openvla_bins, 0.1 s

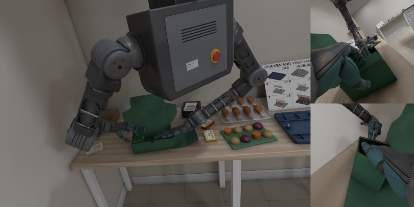R 90 239 1063, -27 96 10, -96 -28 9, 29, tips 55 104 74, 27 144 97, 4 154 102, -17 144 99. L -130 193 1080, 69 65 33, -73 63 28, 52, tips 15 -14 124, 25 -81 125, 6 -79 124, -10 -40 66. Base. Camera 680, -18 -89 -42

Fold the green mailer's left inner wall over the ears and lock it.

128 128 128 128 128 128 79 129 128 127 128 128 128 128 128 128 128 128 128 130 131 130 128 122 140 139 128 128 128 128 128 128 128 128 128 128 128 128 128 128 128
